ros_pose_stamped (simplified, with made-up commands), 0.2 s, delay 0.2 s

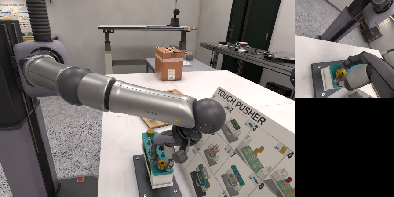R 418 -461 864, 1 0 -100, -57 82 0, 22, tips 13 21 104, 20 55 106, 5 57 106, -9 34 55. Base. Camera 300 -837 1220, 18 90 -39, 98 -19 2
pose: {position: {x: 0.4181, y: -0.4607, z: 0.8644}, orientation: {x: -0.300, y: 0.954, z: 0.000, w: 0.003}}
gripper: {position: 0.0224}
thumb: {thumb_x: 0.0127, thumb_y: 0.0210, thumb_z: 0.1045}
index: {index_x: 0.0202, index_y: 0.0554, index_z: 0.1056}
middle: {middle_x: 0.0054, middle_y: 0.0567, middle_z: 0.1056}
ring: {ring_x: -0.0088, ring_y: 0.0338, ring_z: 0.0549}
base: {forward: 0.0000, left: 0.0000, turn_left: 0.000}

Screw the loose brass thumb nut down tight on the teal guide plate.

pose: {position: {x: 0.4180, y: -0.4606, z: 0.8638}, orientation: {x: -0.279, y: 0.960, z: 0.001, w: 0.003}}
gripper: {position: 0.0050}
thumb: {thumb_x: 0.0137, thumb_y: 0.0376, thumb_z: 0.1004}
index: {index_x: 0.0189, index_y: 0.0478, index_z: 0.1029}
middle: {middle_x: 0.0054, middle_y: 0.0505, middle_z: 0.1026}
ring: {ring_x: -0.0088, ring_y: 0.0339, ring_z: 0.0505}
base: {forward: 0.0001, left: 0.0000, turn_left: 0.000}
